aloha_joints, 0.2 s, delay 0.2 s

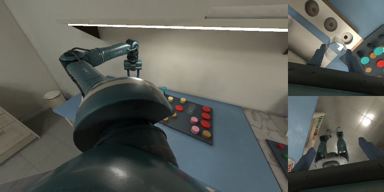R joints 129 41 -92 116 -53 98 -103, 327 -131 403, 0 0 -100, 0 -100 0, 110. L joints 81 124 -79 91 -90 91 -132, 134 696 246, -1 10 -99, 99 -16 -3, 51. Torso joints 479. Base. Head 75 39. Camera 51 83 569, 20 76 -62, 97 -25 0
[1.412, 2.167, -1.379, 1.587, -1.576, 1.583, -2.305, 0.46, 2.247, 0.709, -1.612, 2.017, -0.932, 1.702, -1.799, 1.00, 0.479, 0.000, 0.000, 0.000, 1.316, 0.674]

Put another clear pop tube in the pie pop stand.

[1.447, 2.127, -1.511, 1.238, -1.589, 1.491, -2.418, 0.41, 2.245, 0.710, -1.614, 2.022, -0.936, 1.698, -1.798, 1.00, 0.482, 0.000, 0.000, 0.000, 1.314, 0.674]
